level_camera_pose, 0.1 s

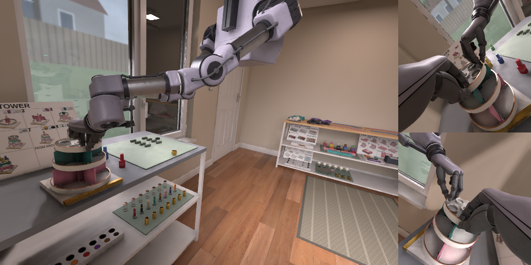R -382 222 695, 3 89 -45, -39 -41 -83, 0, tips 15 41 124, 21 54 126, 5 54 125, -12 43 56, -28 40 50. L -356 221 586, -33 92 22, 70 40 -60, 0, tips 15 -41 123, 21 -54 125, 5 -54 126, -12 -43 56, -28 -40 51. Base. Camera 390, 2 24 97, 100 -8 0
R405555424503589455461459417000t500500500i500500500m500500500r500500500l500500500 L411555396467592522570540440000t500500500i500500500m500500500r500500500l500500500 B500500500

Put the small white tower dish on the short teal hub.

R405556424503589455461459417000t500499500m500501500 Li500500499
